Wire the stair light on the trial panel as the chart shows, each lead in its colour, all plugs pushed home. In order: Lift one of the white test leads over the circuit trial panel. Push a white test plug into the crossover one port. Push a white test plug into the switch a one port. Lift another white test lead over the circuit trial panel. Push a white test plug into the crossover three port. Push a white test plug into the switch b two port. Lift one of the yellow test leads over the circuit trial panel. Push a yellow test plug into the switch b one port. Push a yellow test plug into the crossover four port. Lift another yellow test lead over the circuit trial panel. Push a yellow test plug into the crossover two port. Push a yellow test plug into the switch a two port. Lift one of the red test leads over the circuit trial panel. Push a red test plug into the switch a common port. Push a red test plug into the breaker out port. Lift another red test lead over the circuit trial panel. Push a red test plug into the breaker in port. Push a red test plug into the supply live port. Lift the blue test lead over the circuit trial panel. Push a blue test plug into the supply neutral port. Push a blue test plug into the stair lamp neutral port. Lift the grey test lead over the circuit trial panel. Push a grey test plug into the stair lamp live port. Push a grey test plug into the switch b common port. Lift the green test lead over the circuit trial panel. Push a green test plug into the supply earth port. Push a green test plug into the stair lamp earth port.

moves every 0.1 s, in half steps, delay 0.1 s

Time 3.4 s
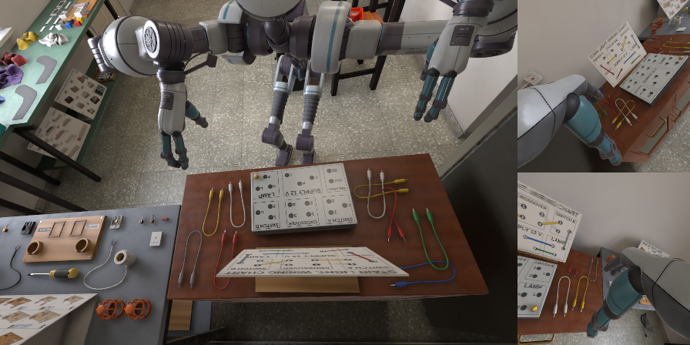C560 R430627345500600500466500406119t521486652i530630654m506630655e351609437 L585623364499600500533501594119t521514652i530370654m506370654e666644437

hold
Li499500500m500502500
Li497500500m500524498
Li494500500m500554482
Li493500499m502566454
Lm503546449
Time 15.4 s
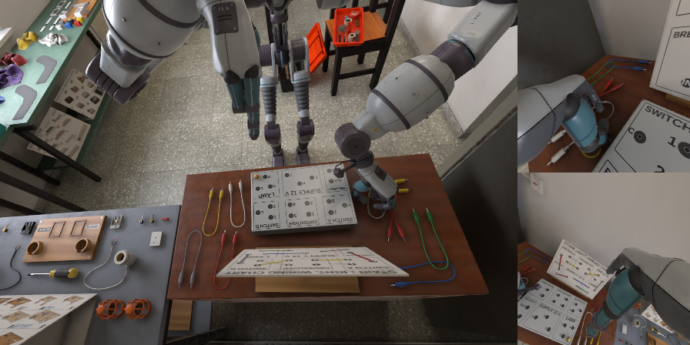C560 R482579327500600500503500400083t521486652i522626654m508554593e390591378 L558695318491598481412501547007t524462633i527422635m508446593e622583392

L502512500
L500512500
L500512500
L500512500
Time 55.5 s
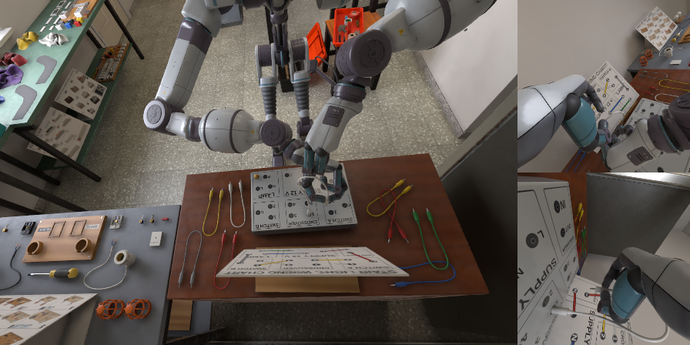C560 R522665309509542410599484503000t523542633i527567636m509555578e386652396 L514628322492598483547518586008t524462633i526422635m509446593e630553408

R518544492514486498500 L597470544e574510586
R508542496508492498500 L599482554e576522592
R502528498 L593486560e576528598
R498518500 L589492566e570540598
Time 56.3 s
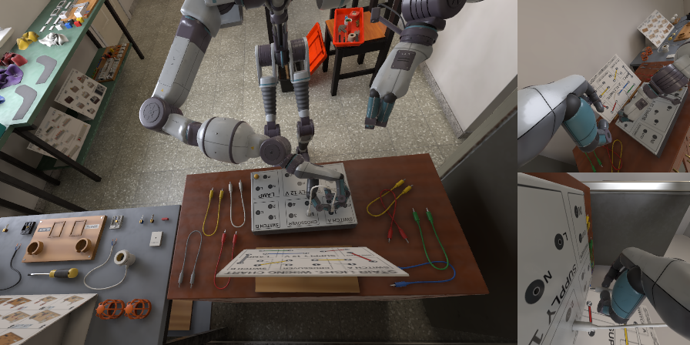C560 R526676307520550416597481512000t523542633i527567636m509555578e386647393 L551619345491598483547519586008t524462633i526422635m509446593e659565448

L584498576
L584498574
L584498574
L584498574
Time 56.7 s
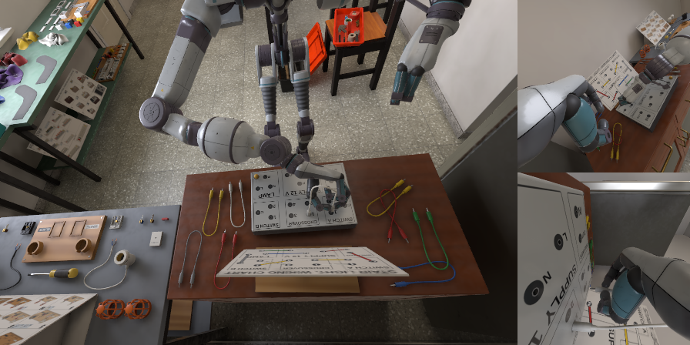C560 R526676307520550416597481512000t523542633i527567636m509555578e386647393 L568619361491598482547520586008t524462633i526422635m509446593e669582471

L584498574
L584500574504500498500e496608596
L580500570e488596588
L567500558
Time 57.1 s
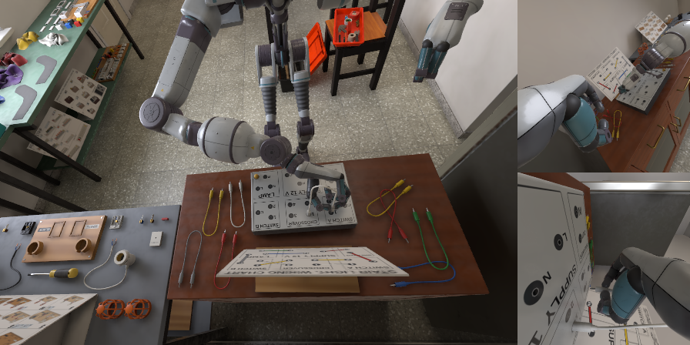C560 R527676307520550416598481512000t523542633i527567636m509555578e386647393 L586618376491598482547520586008t524462633i526422635m509446593e670606493

L547498539
L524500521
hold
hold
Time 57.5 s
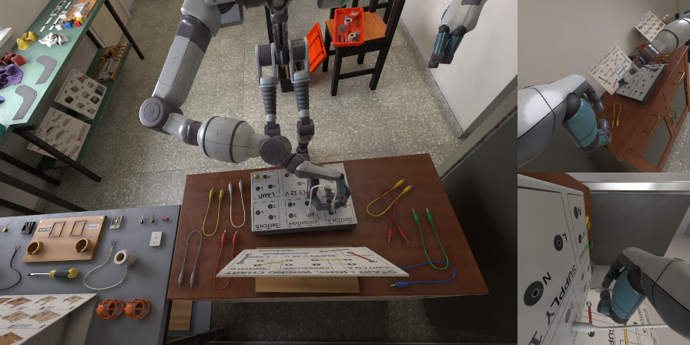C560 R527676307520550416598481512000t523542633i527567636m509555578e386647394 L596618386491598483547519586008t524462633i526422635m509446593e667619504

hold
R502502502500500508500
R502506502498500514500
R502510500498500512500 L502500500
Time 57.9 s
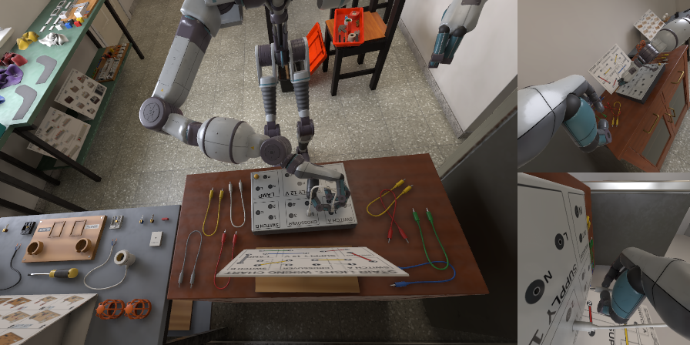C560 R526677307519550416598483512000t523542633i527567636m509555578e387646393 L596618385492598484547518586008t524462633i526422635m509446593e667618504

R500516500
R500514500
R498512500
hold
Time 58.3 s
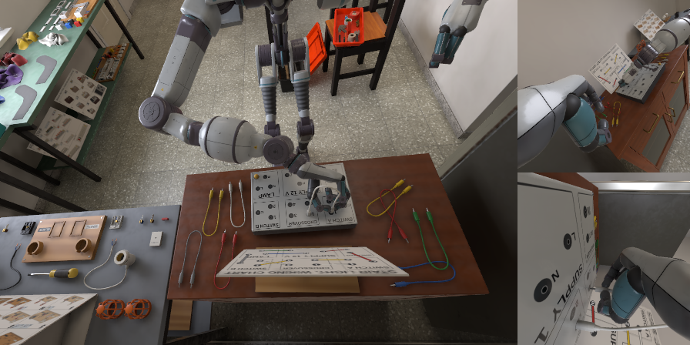C560 R527679307516550415599488512000t523542633i527567636m509555578e388645392 L596618385492598484547518586008t524462633i526422635m509446593e667618504

hold
R500502498
hold
hold
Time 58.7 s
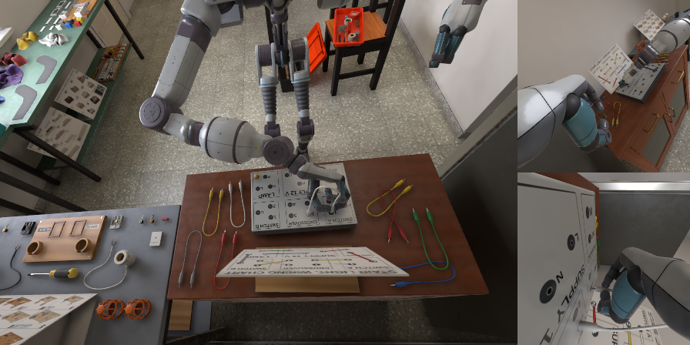C560 R527680307516550415599488512000t523543633i527567636m509555578e388646392 L596618386492598484547518586008t524462633i526422635m509446593e667618504

R500508500
R502516502500500498500
R502520500500506496500
R500522498500512494500
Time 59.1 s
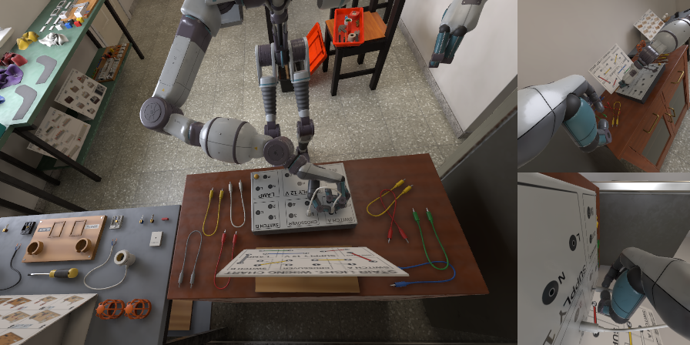C560 R527680307516550415599487512000t522543633i527567636m509555578e388647392 L596618386492598484547518586008t524462633i526422635m509446593e667618504

R500520498500522496500
R498520498500526496500
R498520496498512498500
R496522496498492498500
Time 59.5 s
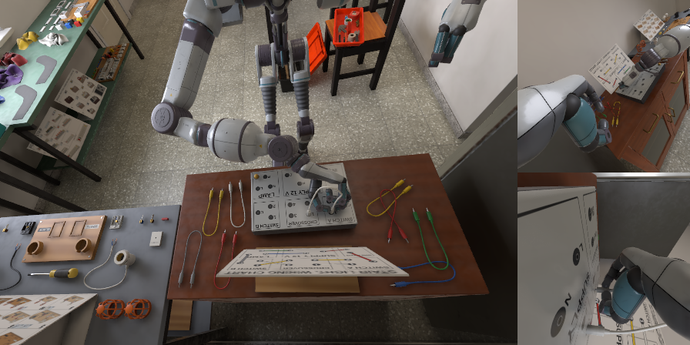C560 R526682307507550414599484499000t520543633i528567635m509555578e392658397 L596618386492598484547518586008t524462633i526422635m509446593e667618504

R496518496498480500500
R496518498500478500500
R498518498500484500500
hold
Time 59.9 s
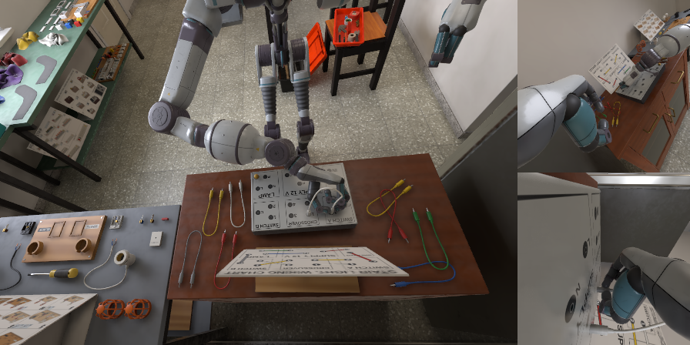C560 R526683307516549414598483509000t520543633i528567635m509555578e389654396 L596618386492598484547518586008t524462633i526422635m509446593e667618504

hold
hold
R500508498t503509497i502491496
R500500500t500499500i500499500
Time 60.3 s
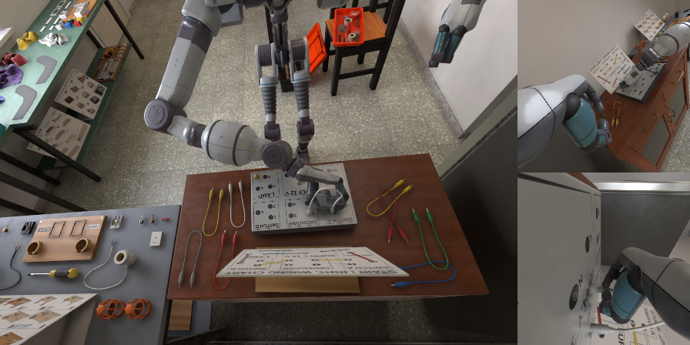C560 R526683307519549415598483512000t520543633i528567635m509555578e388652395 L596618386492598484547518586008t524462633i526422635m509446593e667618504

R500498500i500501500
R500498504
R495488524t500500499 L500500500
R489476548t500499499i500501499
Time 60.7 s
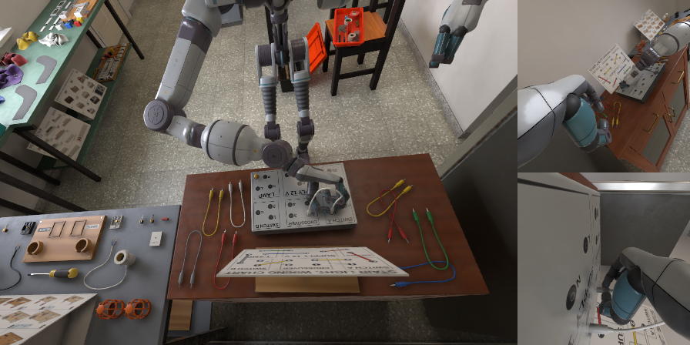C560 R526683308519550415598483512001t520541633i527569636m509555578e387651395 L596618385492598484547518586008t524462633i526422635m509446593e667618504

R475460565502500500500t500495500i499505500m500500501e456480517
R459454567508500502500t502494501i498510500m500499507e442454513
R431468540520498506500t503497501i499508500m500498509e430414504
R410490512530496509500t503500500m500498509e426378498
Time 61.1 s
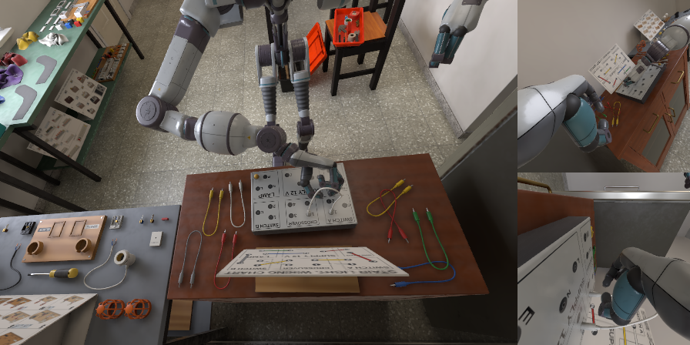C560 R522676319518551416598483511007t520537633i527574635m509555580e379648399 L596618386492598484547518586008t524462633i526422635m509446593e667619504

R400500490536496511500t502502500m500500507e432358494
R402506484538496511500m500501505e446354495
R410504484536496509500t501501500e462362495
R418504486532498509500e474376497
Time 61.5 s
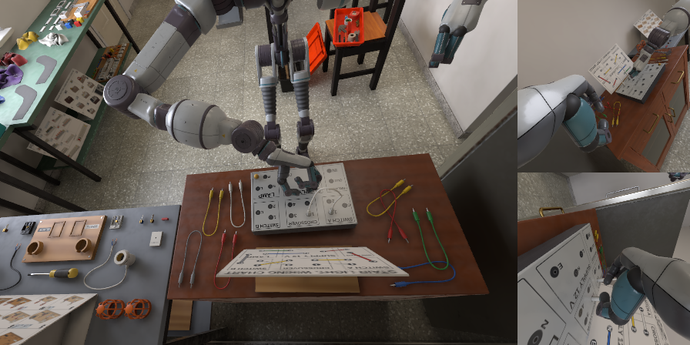C560 R503676321516569429599488511008t523538633i526578635m509554591e366623399 L596618385492598484547518586008t524462633i526422635m509446593e667619504

R422504486532498509500m500500501e484404500
R420502484532498509500e482452512
R416506484534498509500e482490518
R410506484536498509500e486504516
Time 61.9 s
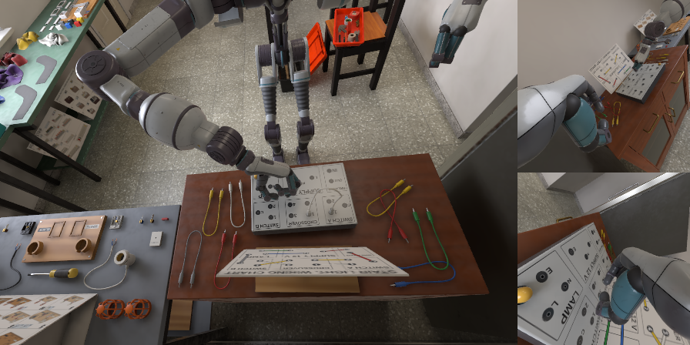C560 R486677319513583446599491510007t524538633i526578635m509554593e360605400 L596618386492598484547518586008t524462633i526422635m509446593e667618504

R404504482536498509500e488498512
R402506482538496511500
R400508482540496511500
R398508480540498511500e508498492
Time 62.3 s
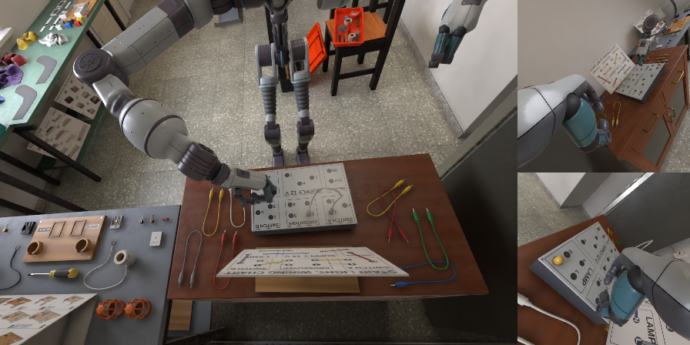C560 R466679317508594468599495510007t524538633i526578635m509554593e357606403 L596618386492598484547518586008t524462633i526422635m509446593e667619504

R396516482538498511500e514496484
R410534482532498511500e518506482
R430564486526498509500e525522477
R460572491516500506500
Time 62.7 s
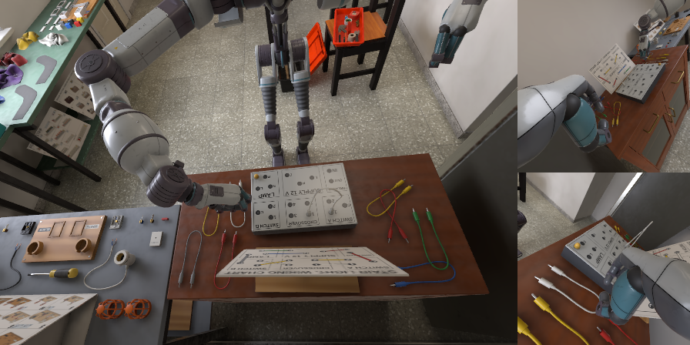C560 R446683314502600492599499512007t524538633i526578635m509554593e359606402 L596618386492598484547518586008t524462633i526422635m509446593e667618504

R482562496508500504500
R498536498
R500514500
R500502500
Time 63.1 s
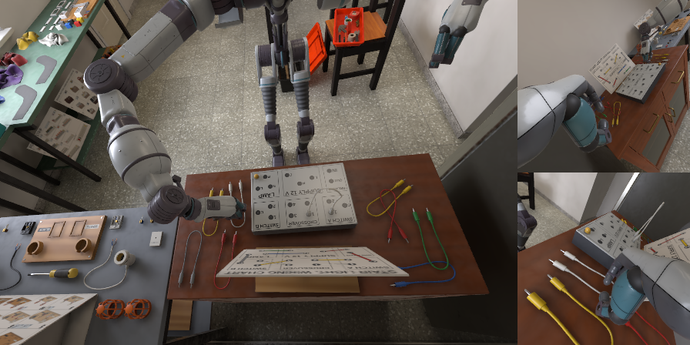C560 R441695314500600500599500512007t524538633i526578635m509554593e362612399 L596618385492598484547518586008t524462633i526422635m509446593e667618504

hold
hold
R500504500500504500500
R500508502498508498500
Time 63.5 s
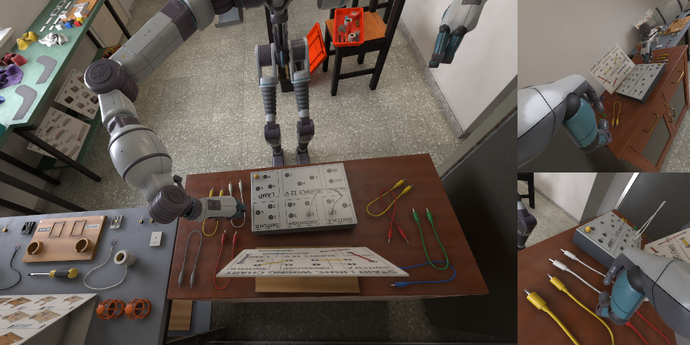C560 R441696314499600500599501512007t524538633i526578635m509554593e363612399 L596618386492598484547518586008t524462633i526422635m509446593e667618504

R500510506498510498500
R498510506498510500500
R500510506500508500500
R500512502500506500500
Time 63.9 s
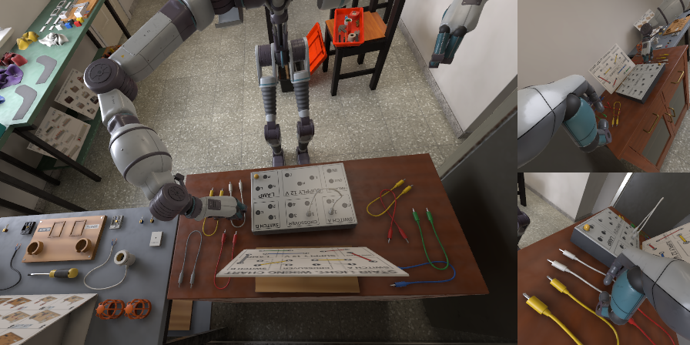C560 R441697314500600499600500506007t524538633i526578635m509554593e361612401 L596618386492598484547518586008t524462633i526422635m509446593e667618504

R500512500
R500512498
R500512500e502500498
R500512500e502500498
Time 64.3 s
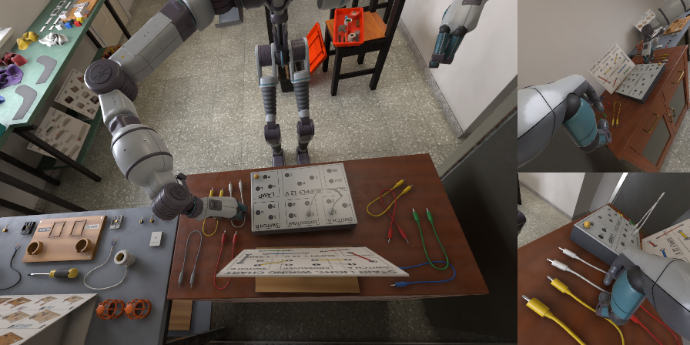C560 R441700315500600499600500503007t524538633i526578635m509554593e360613401 L596618385492598484547518586008t524462633i526422635m509446593e667618504

R500498500e500502500
Ri500501502
hold
hold
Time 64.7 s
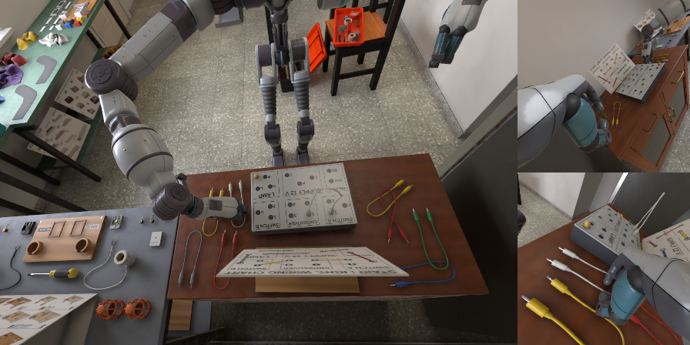C560 R441700315500600499600500503007t524538633i526578635m509554593e360613401 L596618386492598484547518586008t524462633i526422635m509446593e667618504

hold
hold
Rt500503500i500497500
Rt500505500i500495500
Ri500495500
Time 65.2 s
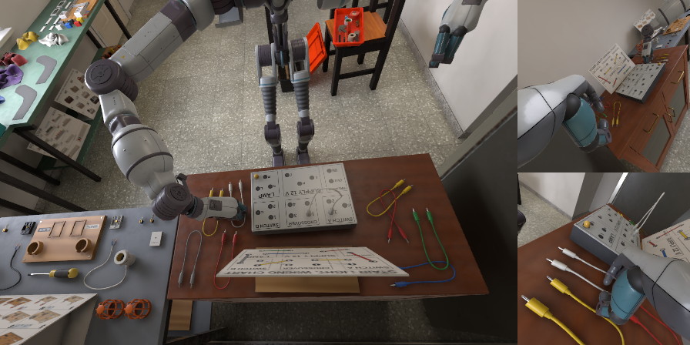C560 R441700315500600499600500503005t524540633i526577636m509554593e360613401 L596618386492598484547518586008t524462633i526422635m509446593e667618504

Rt500503500i501495500
Rt500502500i501495500
Rt500503500i501495500
Rt500503500i500495500
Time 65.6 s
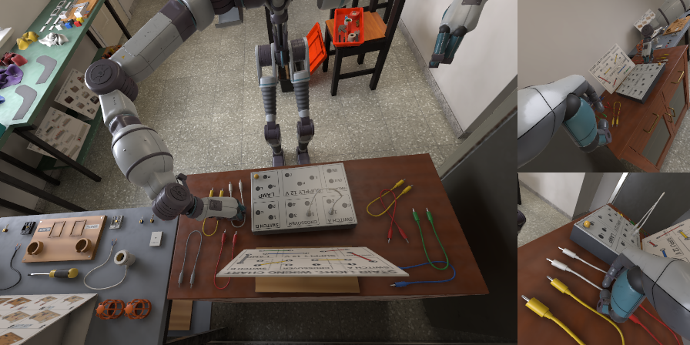C560 R441700315500600499600500503000t524544633i527570635m509554593e360613401 L596618386492598484547518586008t524462633i526422635m509446593e667618504

Rt500504500i500496500
R500502500t500504500
Rt500504500
Rt500504500i500497499
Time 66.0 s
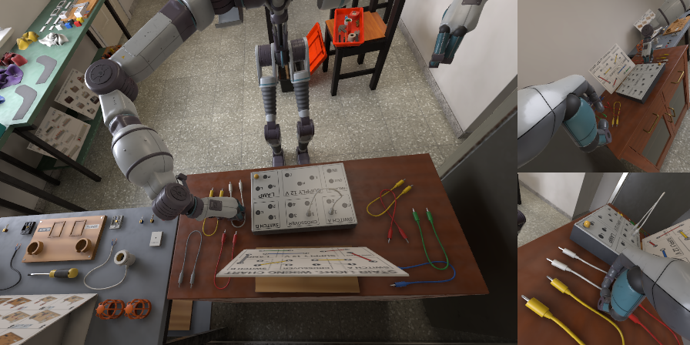C560 R441700315500600499600500503000t524548633i528566635m509554593e360613401 L596618386492598484547518586008t524462633i526422635m509446593e667618504

Rt500504500i501496499
Rt500501499i500498499
Rt501508495i501492495m500500498
Rt502514492i503486492m500499496
Rt503517490i504484490
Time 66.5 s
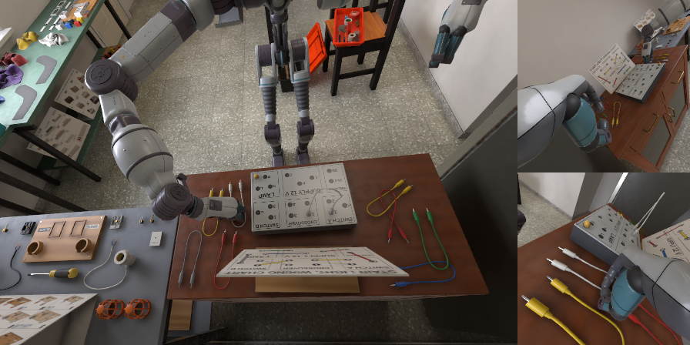C560 R441700315500600499600500503000t524549633i528565635m509554592e360613401 L596618386492598484547518586008t524462633i526422635m509446593e667618504

Rm500500496
Rm500500496
Rm500500496 L502502498
Rm500500496 L504506496
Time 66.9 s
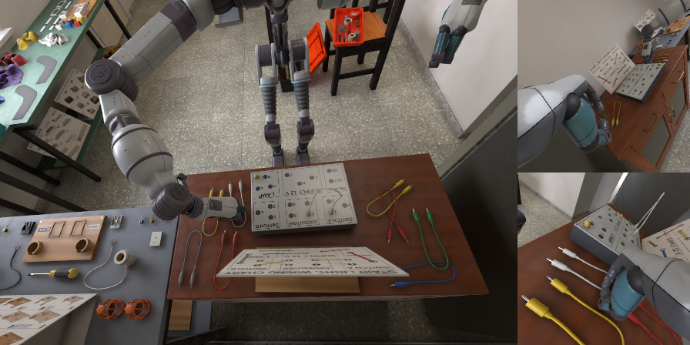C560 R441700315500600499600500503000t524549634i528565636m509554586e360613401 L596618386492598484547518586008t524462633i526422635m509446593e667618504

Rm500500496 L504510494e498510498
Rm500500496 L504512492498498500500e496514498
L506512490e496516498
Rm500501498 L508514490498498498500e498516500
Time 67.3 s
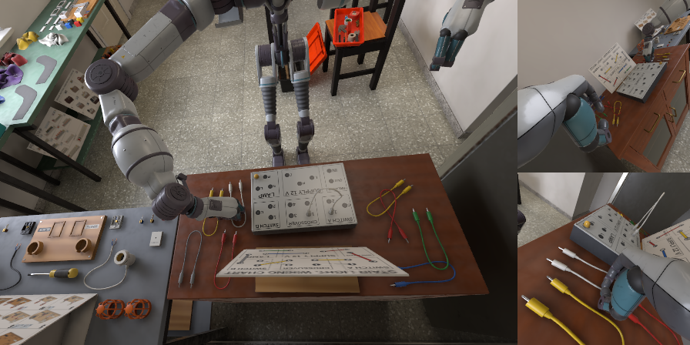C560 R441700315500600499600500503000t524549634i528565636m509554581e360613401 L597620384492598483546518587008t524462633i526422635m509446593e667620503

L508518490498498498500e496520498
Rm500502498 L508522488498498498500e494524496
L506522484498498498500e496526496
L506524482498498498500e496524494
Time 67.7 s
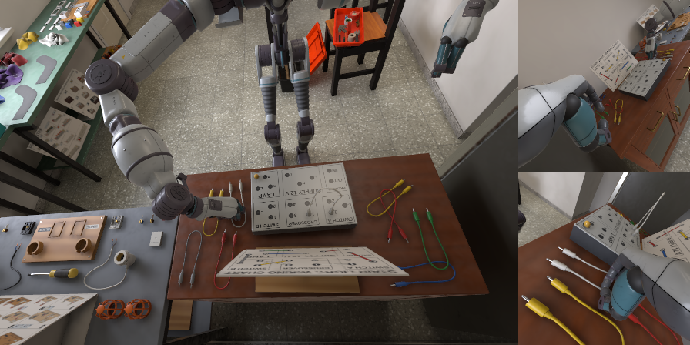C560 R441700315500600499600500503000t524549634i528565636m509555579e360613401 L599624382493598482545519587008t524462633i526422635m509446593e666624503

L506528482498498498500e494530494
L504530480496498498500e490536492
L502532478e490538490
L498534478496500498500e488538484
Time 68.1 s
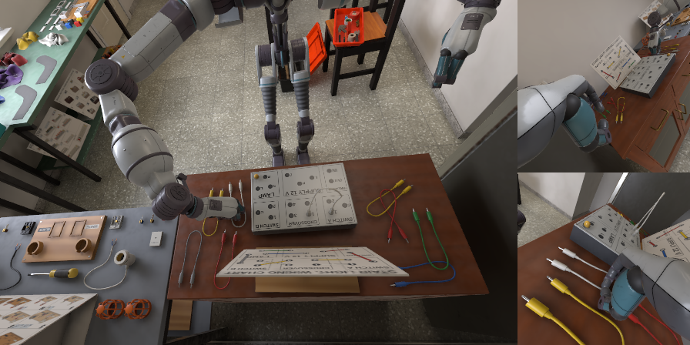C560 R441700315500600499600500503000t524549634i528565636m509556578e360613401 L600630378495598480544520587008t524462633i526422635m509446593e665630501

L497536476496500496500e488540484
L493538472496500496500e488544482
L491538470496500498500e486540478
L487538470496502498500e485542476
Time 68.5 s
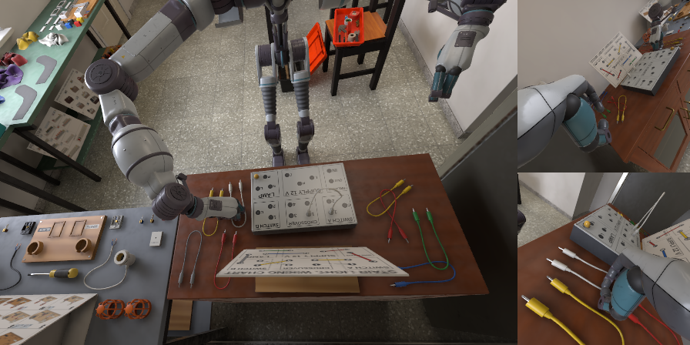C560 R441700315500600499600500503000t524549634i528565636m509556578e360613401 L599637372497598478545521587008t524462633i526422635m509446593e663638497

L481538468494504496500e483544472
L475538465494504494500e483544466
L469538463494504494500e481544462
L465534461494506494500e479542458
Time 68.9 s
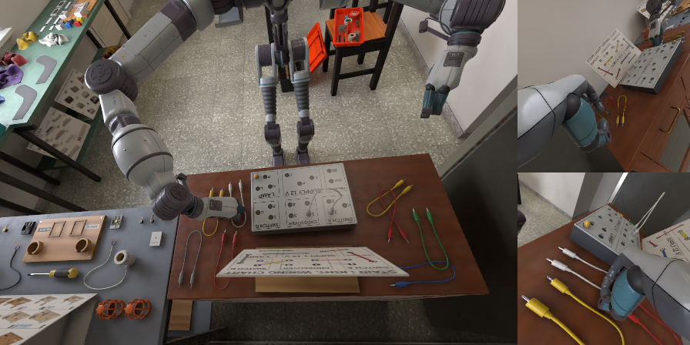C560 R441700315500600499600500503000t524549634i528565636m509556578e360613401 L596645365499597475548522585008t524462633i526422635m509446593e660646491

L459536459494506496500e479542456
L455534459492506494500e477540453
L449530459492508494500e475538449
L443526459492510492500e475532445
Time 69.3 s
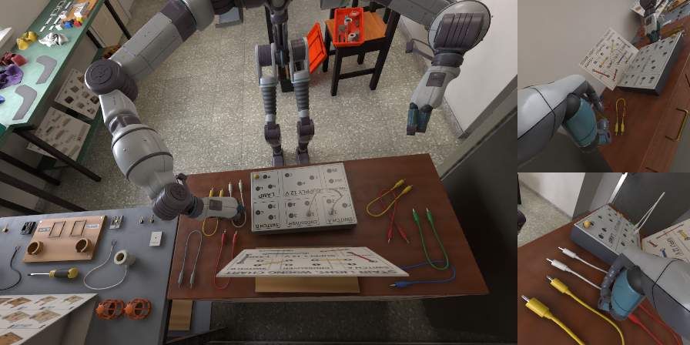C560 R441700315500600499600500503000t524549634i528565636m509556578e360613401 L587652357502596471552524582008t524462633i526422635m509446593e655654481

L439526459490512492500
L435522459490512490500
L431518460490512490500e473524437
L427514460488512490500e473518435
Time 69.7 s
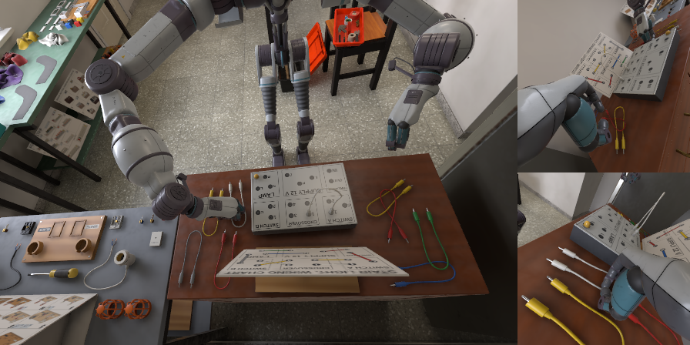C560 R441700315500600499600500503000t524549634i528565636m509556578e360613401 L575657348507594465560524576008t524462633i526422635m509446593e650660469

L425512462488514490500e473514437
L423508464488514488500e471510435
L421504466488514488500e471504435
L421502468486514488500e473502435
